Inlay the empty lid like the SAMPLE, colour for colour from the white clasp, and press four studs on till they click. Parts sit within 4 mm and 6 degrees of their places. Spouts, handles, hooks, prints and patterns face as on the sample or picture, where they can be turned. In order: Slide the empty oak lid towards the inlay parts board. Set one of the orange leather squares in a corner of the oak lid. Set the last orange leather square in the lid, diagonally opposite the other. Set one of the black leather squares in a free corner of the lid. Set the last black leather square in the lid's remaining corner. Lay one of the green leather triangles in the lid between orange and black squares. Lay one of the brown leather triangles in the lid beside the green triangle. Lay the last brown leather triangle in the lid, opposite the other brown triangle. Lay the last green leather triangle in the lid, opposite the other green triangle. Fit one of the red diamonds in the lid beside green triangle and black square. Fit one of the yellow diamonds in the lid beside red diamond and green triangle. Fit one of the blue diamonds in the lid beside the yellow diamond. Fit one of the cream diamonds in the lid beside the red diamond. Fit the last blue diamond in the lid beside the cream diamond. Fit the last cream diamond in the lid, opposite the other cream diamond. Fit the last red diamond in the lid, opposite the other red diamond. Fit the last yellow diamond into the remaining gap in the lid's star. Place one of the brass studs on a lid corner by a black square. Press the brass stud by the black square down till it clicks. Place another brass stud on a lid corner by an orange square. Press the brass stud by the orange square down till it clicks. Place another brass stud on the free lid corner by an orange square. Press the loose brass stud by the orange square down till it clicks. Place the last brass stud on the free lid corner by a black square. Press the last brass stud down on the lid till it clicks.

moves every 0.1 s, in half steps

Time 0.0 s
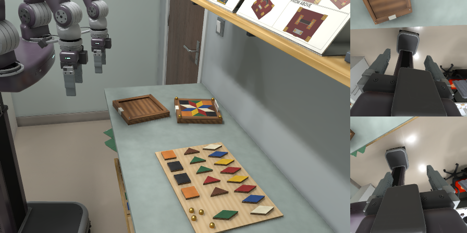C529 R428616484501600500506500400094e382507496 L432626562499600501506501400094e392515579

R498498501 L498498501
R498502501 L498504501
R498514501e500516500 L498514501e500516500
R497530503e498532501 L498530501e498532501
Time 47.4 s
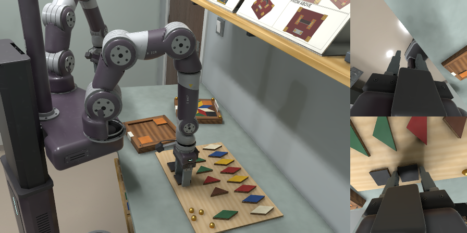C529 R521692470501600500534500406058e508566468 L421658608500600500582500443042e410544569

hold
hold
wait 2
R497498499500500500494
hold
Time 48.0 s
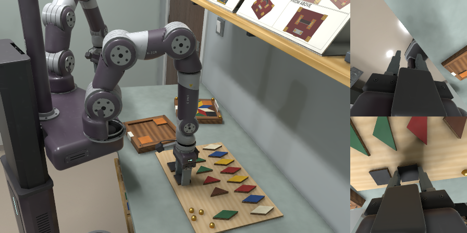C529 R521692470501600500535500406049e508566467 L421658608500600500582500443042e409544569

hold
hold
R500488500
R501476502
R503464514
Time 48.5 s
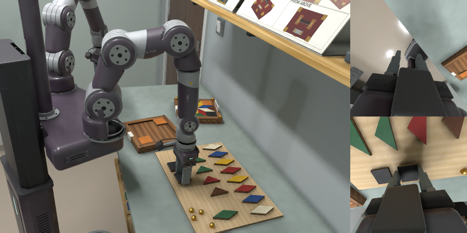C529 R521690471501600500535500406049e506564467 L421658608500600500582500443042e410544569

R504458530500498500500
R508456554500496500500
R507458578
R500470599502496499500
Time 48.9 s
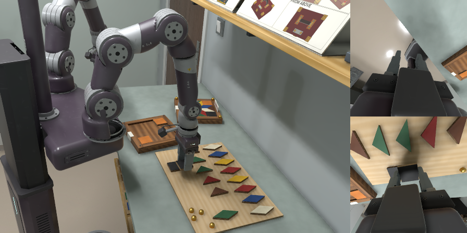C529 R523681481501600499537499407049e500558474 L421658608500600500582500443042e410544569

R491484611503494501500
R477494613503494501500
R467496615503496501500
R463498614503496501500
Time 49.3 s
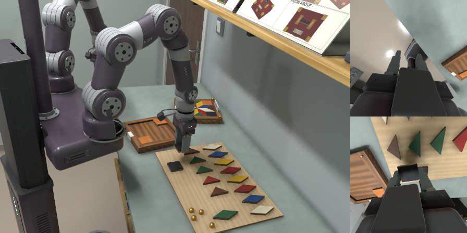C529 R519679505501600499540499408049e495558487 L421658608500600500582500443042e410544569

R462500612503496501500
R465500609503496501500
R470500603503496501500
R475506589503496501500
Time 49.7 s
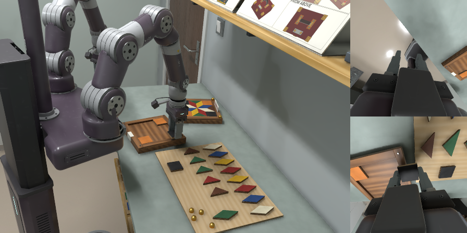C529 R512679527501600499543499410049e490561500 L421658608500600500582500443042e409544569

R479514568503494501500
R488518544
R493520523
R497516510502498499500
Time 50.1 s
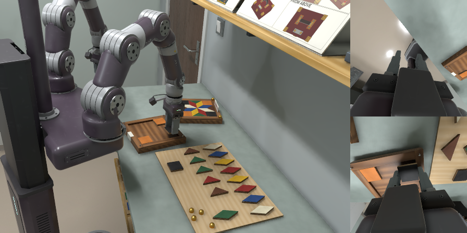C529 R510683538500600500545500411049e489566507 L421658609501600500582500443042e409544569

R499510503
R499506498
R499502496
hold
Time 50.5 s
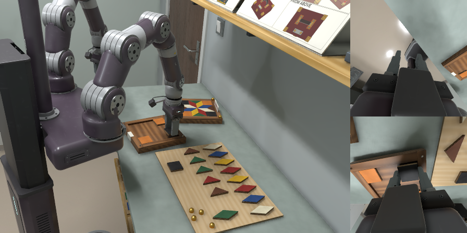C529 R509684539501600501546500411049e489568507 L421658608501600500582500443042e409544569

hold
R499502496
R501506496
R501508496
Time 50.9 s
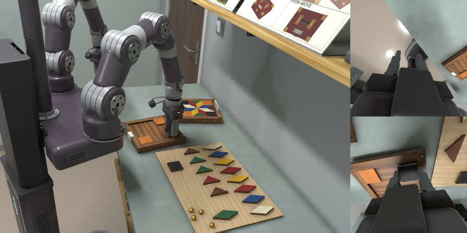C529 R509685539501600500546500411049e489568508 L421658608501600500582500443042e409544569

R499508496
R499508498
R499506498
R501502497
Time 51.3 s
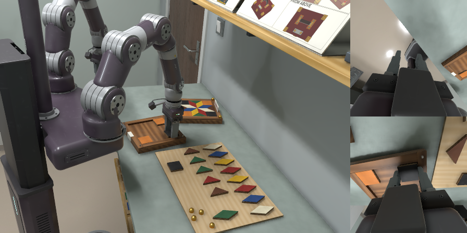C529 R509687538501600500546500411049e489569508 L421658608501600500582500443042e409544569

R503500497
hold
R503498497
R501498497500500500510
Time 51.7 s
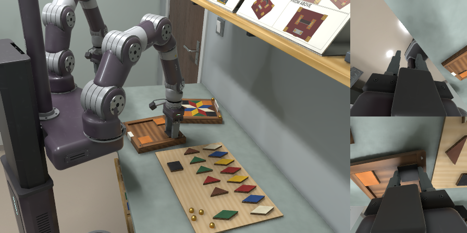C529 R510687538501600500546500411049e490569508 L421658608501600500582500443042e409544569

R499498498500500500503
hold
hold
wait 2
R501490497
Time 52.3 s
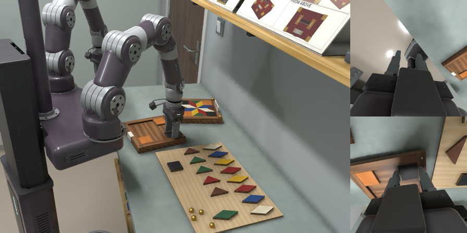C529 R510687538501600500546500411052e490569508 L421658608501600500582500443042e409544569

R501478496
R501466485502502499500
R502462470500504500506
R505470446500504500500
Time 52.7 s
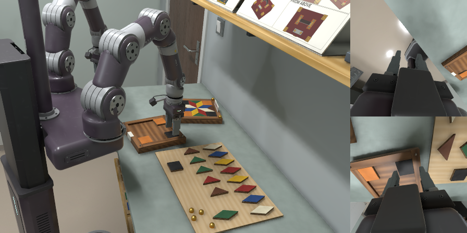C529 R510680534501600501545500410058e489564504 L421658608501600500582499443042e409544569

R511484427500506500500
R514494411500506500500
R515498402498506501500
R518502397498506501500
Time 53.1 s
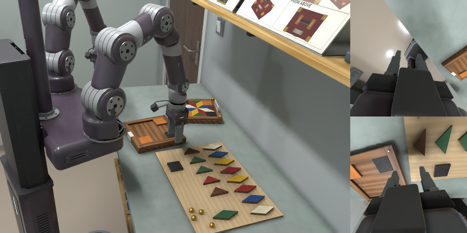C529 R513679516501600501541501409058e491559495 L421658608501600500582499443042e409544569

R518508397500506500500
R510514399500504500500
R503518404498504501500
R498522418497506499500
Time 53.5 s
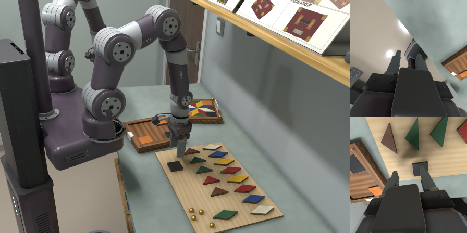C529 R515682496500600501538501407058e496558484 L421658608501600500582499443042e409544569

R495522436497506499500
R494522458497504499500
R494520475498504501500
R498516488
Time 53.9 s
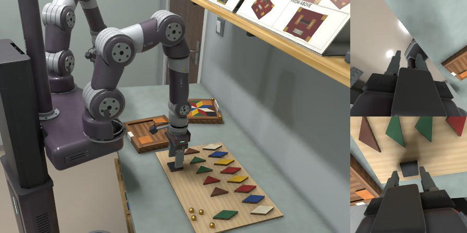C529 R514687489500600500534500406058e499561481 L421658608500600500582500443042e409544569

R500510494
hold
hold
hold
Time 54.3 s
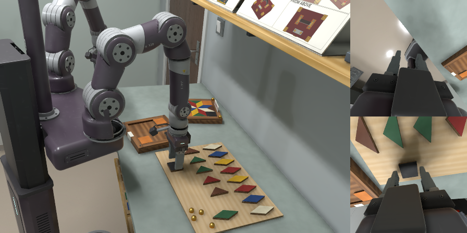C529 R514688488501600500534500406058e500562481 L421658608500600500582500443042e409544569

R497502499
R499506498
R499510496
R499510498
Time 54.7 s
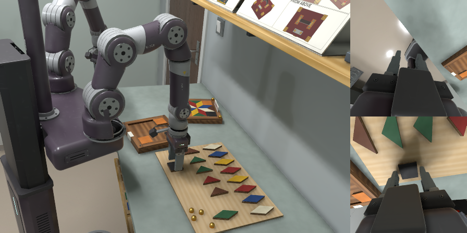C529 R514690488500600500534500406058e501564481 L421658608500600500582500443042e409544569

R499510498
R499510498e497510499 Le501500502
R499508498e494510496 Le501500504
R497506499e497508499
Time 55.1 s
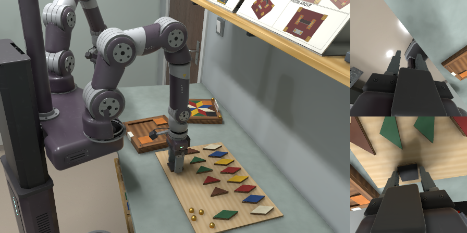C529 R514692488500600500534500406058e501566481 L421658608500600500582500443042e410544570

Re497504499 Le501500502
hold
R499500498
R499500498
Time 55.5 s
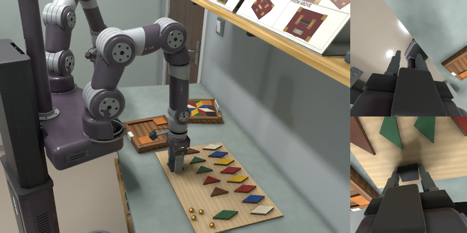C529 R514692488501600500534500406058e501566481 L421658608500600500582500443042e410544570

R499498498502500499487
R499498498
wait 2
R499498498500500500494
hold
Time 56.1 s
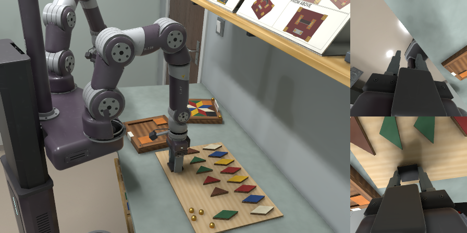C529 R514692488501600501534501406049e501566481 L421658608500600500582500443042e410544570

hold
R497488499
R498476501
R496464512500498500500
R493458530
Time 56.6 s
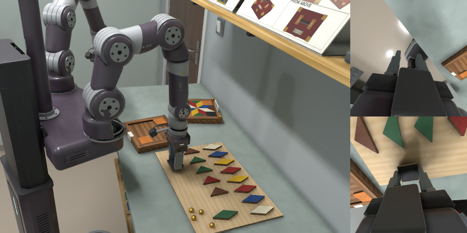C529 R514688489501600501535501406049e498563480 L421658608500600500582500443042e410544570

R486456553500496500500
R481458574500496500500
R472470592500496500500
R459484598501496502500
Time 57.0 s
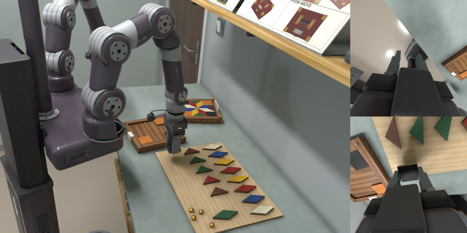C529 R511680504502600500537499407049e490558487 L421658608500600500582500443042e410544570

R441494594503496501500
R428496588503496501500
R419498580503496501500
R416500577503496501500
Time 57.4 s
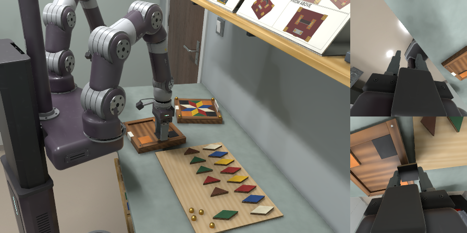C529 R497679523502600500540499408049e481558497 L421658608500600500582500443042e410544570

R416500577503496501500
R419500578501494504500
R421500578
R426500574503496501500
